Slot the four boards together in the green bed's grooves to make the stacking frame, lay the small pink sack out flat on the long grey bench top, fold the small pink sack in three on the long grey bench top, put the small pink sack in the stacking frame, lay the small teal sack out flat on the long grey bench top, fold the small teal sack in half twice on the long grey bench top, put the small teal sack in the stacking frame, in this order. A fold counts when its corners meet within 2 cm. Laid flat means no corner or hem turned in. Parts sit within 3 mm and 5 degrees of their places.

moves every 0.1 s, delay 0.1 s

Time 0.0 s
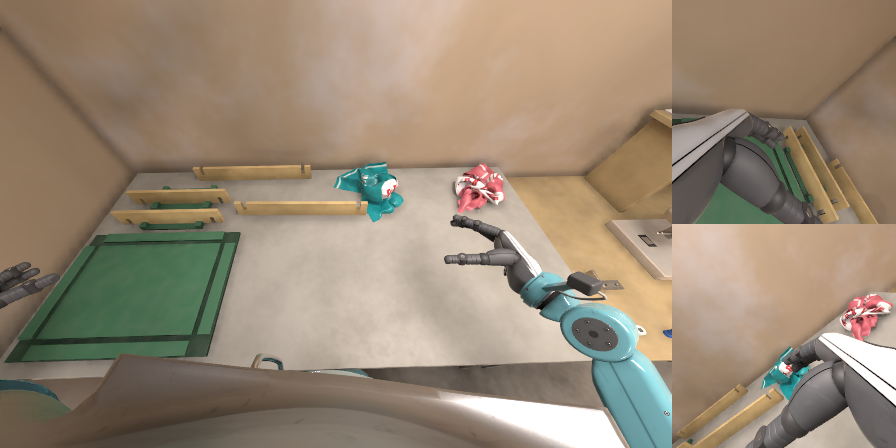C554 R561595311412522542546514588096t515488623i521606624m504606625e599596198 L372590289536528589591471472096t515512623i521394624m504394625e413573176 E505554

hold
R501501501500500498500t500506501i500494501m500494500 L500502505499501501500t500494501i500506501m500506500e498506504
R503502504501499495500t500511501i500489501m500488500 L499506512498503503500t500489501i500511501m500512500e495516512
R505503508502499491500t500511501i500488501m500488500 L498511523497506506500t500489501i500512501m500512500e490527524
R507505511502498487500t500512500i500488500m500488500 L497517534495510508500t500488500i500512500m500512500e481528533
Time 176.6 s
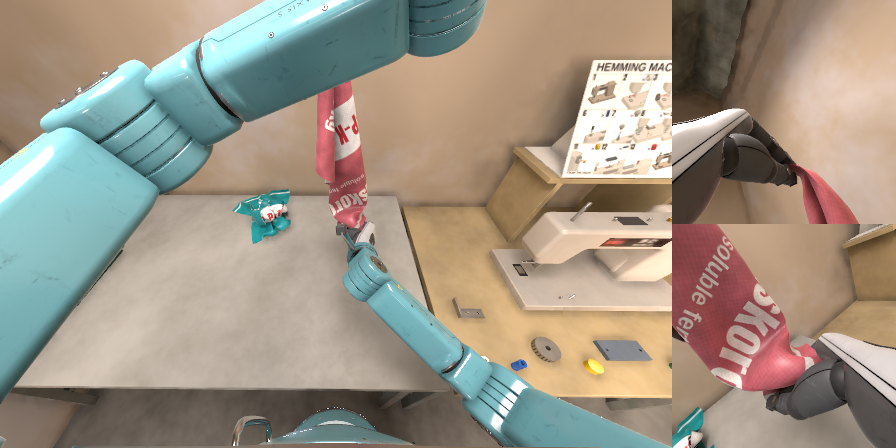C546 R506611355441542569579512561000t516537625i518552626m506545563e565610259 L495495359463541583537589472000t511459626i518449626m506456566e455524303 E500546

R524469500503488490500 L477527497491514493500t506483495i502515494
R523468500504488491500 L478527497491515493500t506482494i503516493m500499498
R524469501504488491500 L478527498491515493500
R524469501504488490500 L478527499492514493500
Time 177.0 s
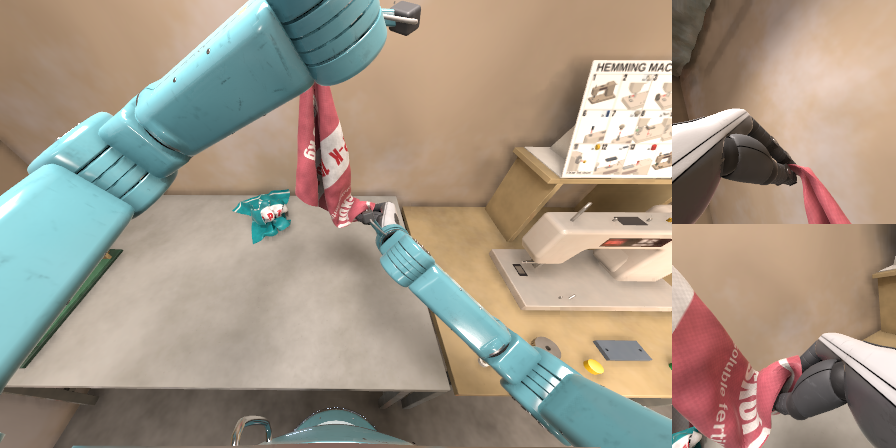C546 R517597354436549559566496575000t516537625i518552626m506545563e581605263 L486509358489555583537579452000t511458625i519449626m506455564e438535306 E500546

R524468500504489490500 L478527499492514494500
R523469500503489491500e539471510 L478527499491515494500
R523469500503488491500 L477527498491515493500
R523469501504488490500 L477528498491515493500e460527482
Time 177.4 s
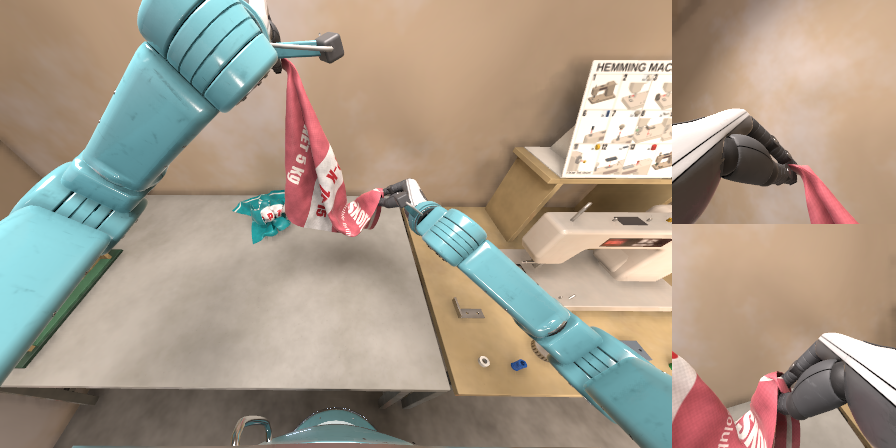C546 R527584354434555551551483584000t515537625i518552626m506545563e597595268 L477521357512565575531569435000t511457625i519449625m506455563e422549303 E500546

R523468501504488490500 L478529499491514493500
R522467501504487490500 L479530499491514493500
R521467502504487490500 L481533500491514493500
R520466502505486490500 L482536500491514493500
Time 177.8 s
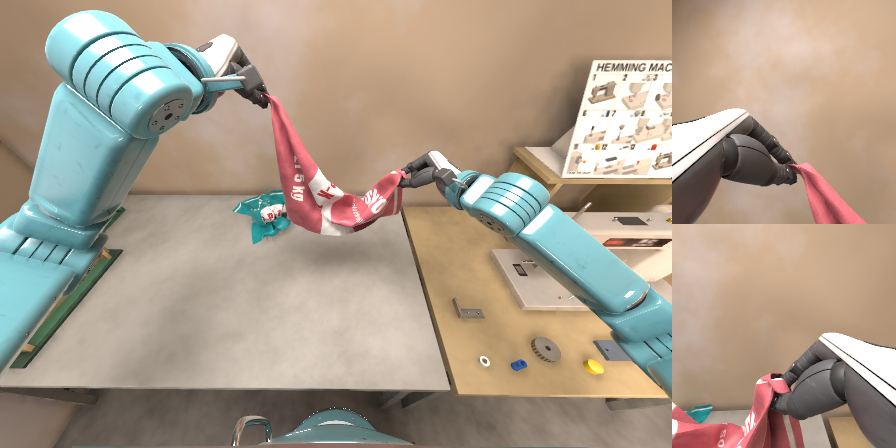C546 R536571354434562542531471591000t515537625i518552626m506545563e611580269 L469534355534572561522557421000t511457625i519449625m506455563e406560294 E500546

R517466503505486490500 L484540500490513492500
R514466504506486490500 L486543500490511492500e474519469
R510467505506486491500 L490546500490509493500
R507468506507485492500 L494548501490508494500
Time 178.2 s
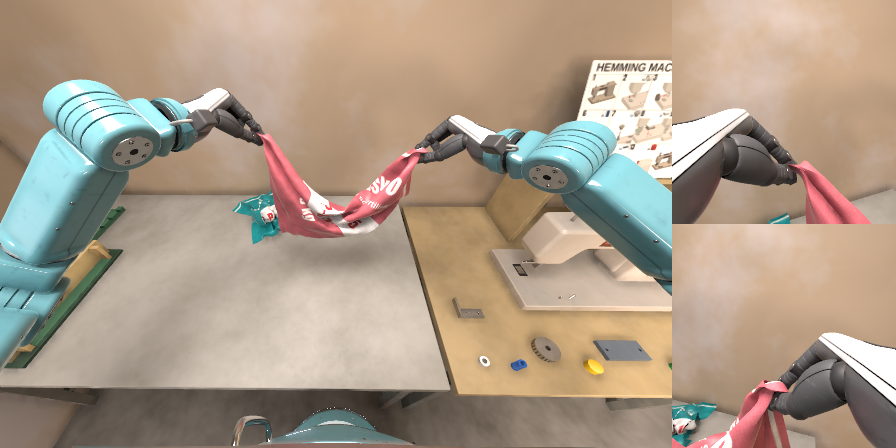C546 R543558355436568536511462592000t515537625i518552626m506545563e620565270 L464549355549574545514545412000t511457625i519449625m506455563e394570282 E500546

R502470507507485492500 L500550501491505494500
R496472508508486493500 L505552501491502495500t505483495
R490475509508487494500 L509552501492499496500
R486479510508488496500 L513552502492497497500t505487496i500512495
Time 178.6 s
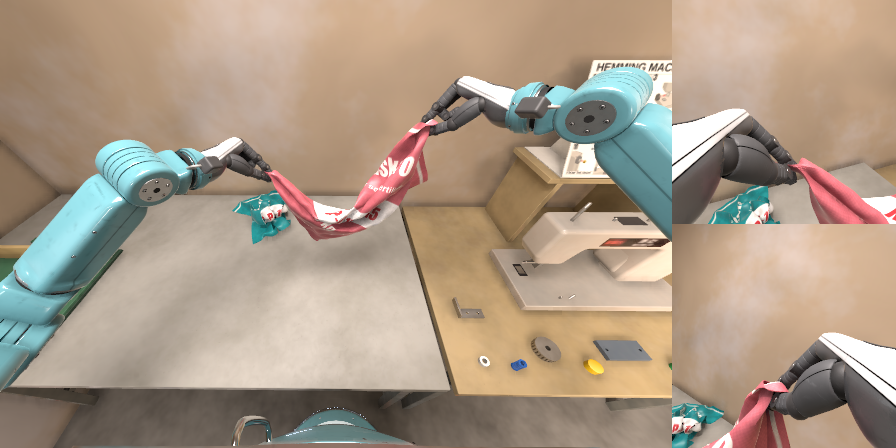C546 R543544358438573529484452586000t515537625i518552626m506545563e619557274 L464572354559575530510530405000t511457625i519449625m506455563e391578273 E500546

R483481510507489497500 L517551502493496497500t505490497i499509496m500501500
R482482511507489497500 L518550501493495498500m500501501
R482483511507489496500 L518549501493494498500i500510497m500501502
R482484510507490497500 L517546501493494498500
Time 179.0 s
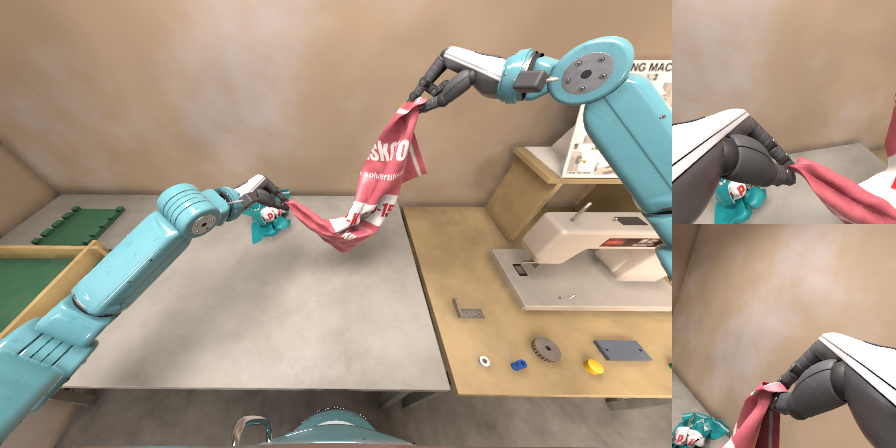C546 R536536363437573526467445577000t515537625i518552626m506545563e613554283 L471594355561575525517519403000t509457625i517448625m506455563e398588269 E500546

R485486508506492498500 L515540501495495499500m500500502e517516496
R488489506505493498500 L512532501496497499500
R492493505504495499500 L508522501497498499500
R495495503 L505514500498498500500
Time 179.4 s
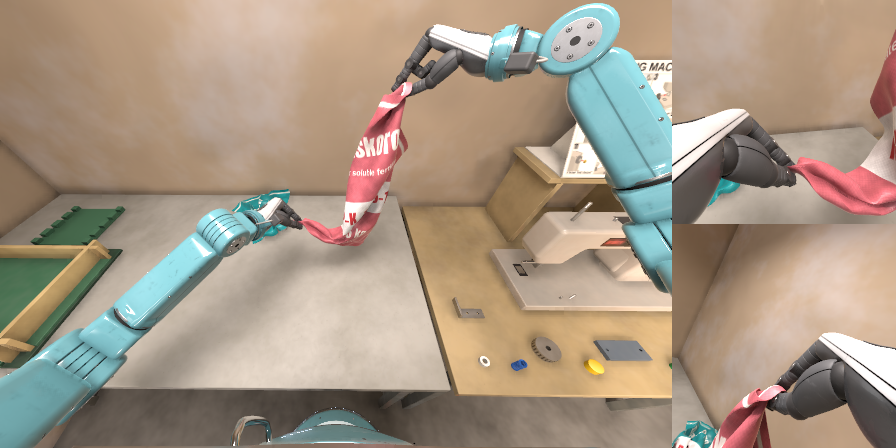C546 R530530366436573524457440567000t515537625i518552626m506545563e605552290 L477610355561576523523511403000t509458625i517449625m506455566e405595268 E500546

R498498501501499500500
hold
hold
L500500500
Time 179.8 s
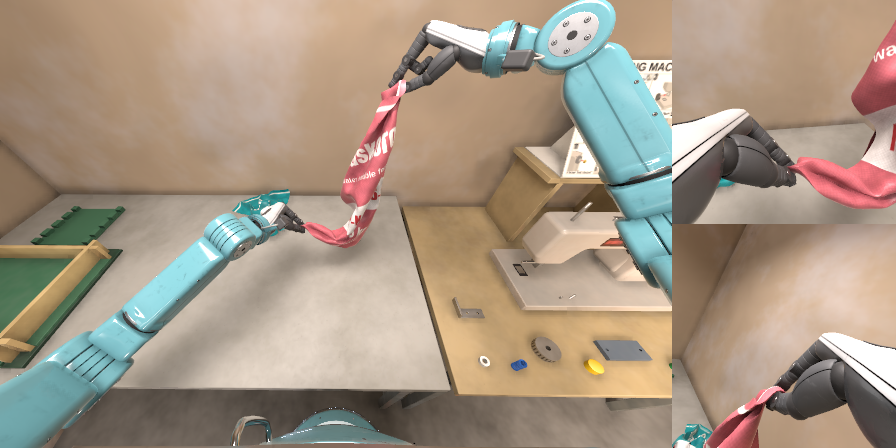C546 R529530366436573524455439566000t515537625i518552626m506545563e603551291 L478612355560576523524510404000t509458625i517449625m506455566e407597267 E500546

hold
L500500500
hold
Lt506493499i501505498m500501501
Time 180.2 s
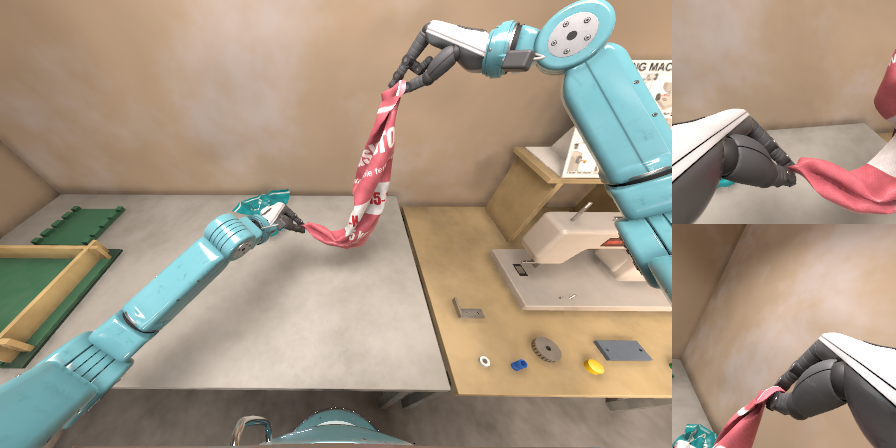C546 R529530366436573524456439566000t515537625i518552626m506545563e603551291 L478612355560576523524510404000t509458625i517449625m506455566e407597267 E500546

Lt506506500i500493500m500501505
Lt506517500i498479501m500500506
Lt506518499i498479500m500500506
Lt502517498i499483499m500500502
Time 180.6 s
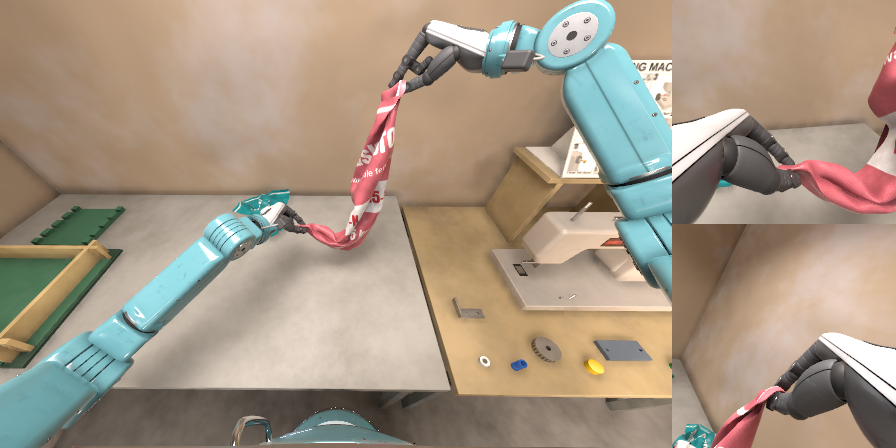C546 R529530366436573524456439566000t515537625i518552626m506545563e604552291 L478612355560576523524510404004t515467626i516438626m506456571e407597267 E500546

Lt500509499i499494499m500500502
Li500498500m500500502
hold
Li500501500
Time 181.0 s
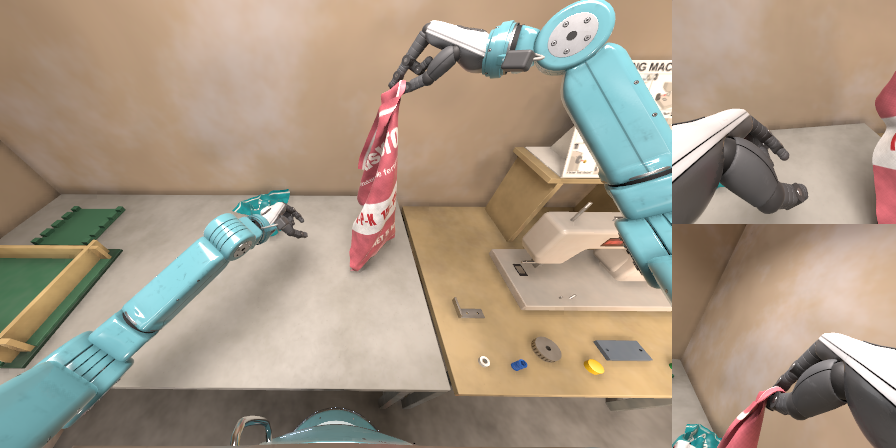C546 R529530366436573524456439566000t515538625i518552626m506545563e604552291 L478612355560576523524510404022t515479624i515427625m506456573e407597267 E500546

L499500500i500501500
Lt500499500
L499500500
L499500500
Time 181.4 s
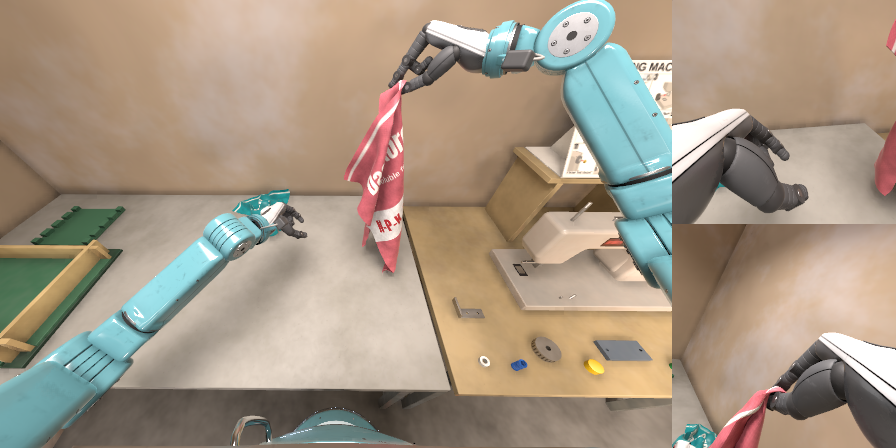C546 R529530366436573524456439566000t515537625i518552626m506545563e604552291 L477612355560576523524510404022t515479624i515427625m506456574e407597267 E500546

hold
L499500500
L499500500
L499499500
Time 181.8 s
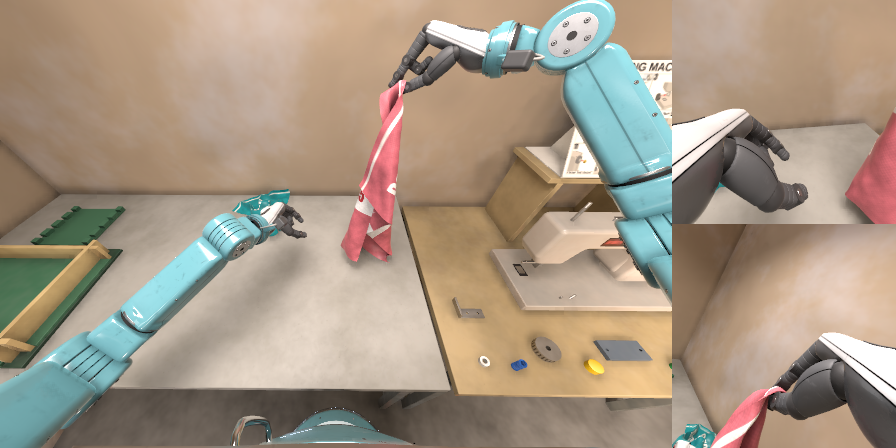C546 R529530366436573524456439566000t515537625i518552626m506545563e604552291 L477612355560576523524510404022t515479624i515427625m506456574e407597267 E500546

L499498499
L493486494501499501500
L484471487501498502500
R500499500500500499500 L480462483502497503500
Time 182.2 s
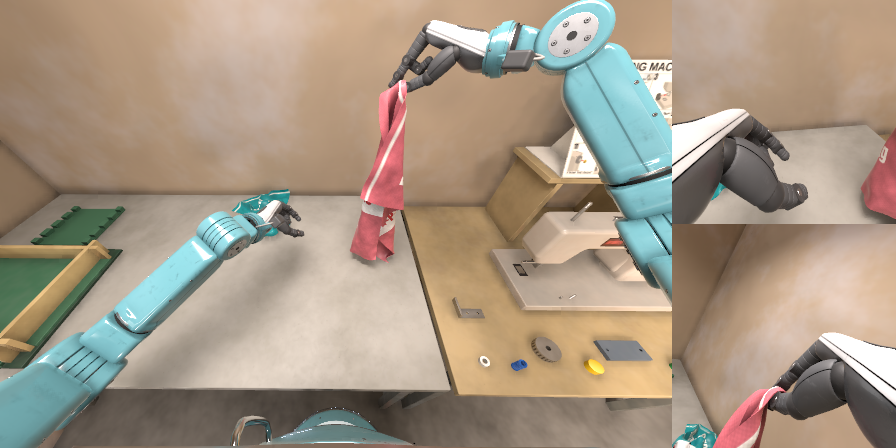C546 R529530366436573524456439566000t515537625i518552626m506545563e603551291 L475608353559577525525511404021t515479624i515427625m506456574e406596266 E500546

L480462483502497503500
R500500500 L484470486501498503500
L489479491500498502500
L494488495500499501500
